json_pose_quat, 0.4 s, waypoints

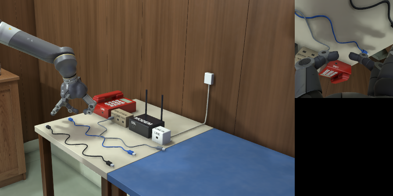R 646 135 852, 33 8 -94, -40 91 -6, 25, tips 0 -25 158, 30 125 157, 0 23 160, -30 125 157. Base. Camera -274 -1014 1409, 73 61 -31, 65 -76 3
{"arm": {"position": [0.646, 0.135, 0.852], "rotation": [0.173, -0.206, 0.963, 0.004], "gripper": 0.025, "thumb": [0.000, -0.025, 0.158], "index": [0.030, 0.125, 0.157], "middle": [0.000, 0.023, 0.160], "ring": [-0.030, 0.125, 0.157]}, "base": [0.000, 0.000, 0.000]}

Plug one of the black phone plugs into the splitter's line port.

{"arm": {"position": [0.584, 0.166, 0.859], "rotation": [0.173, -0.410, 0.895, -0.020], "thumb": [0.000, -0.025, 0.157], "index": [0.030, 0.124, 0.156], "ring": [-0.030, 0.124, 0.157]}}
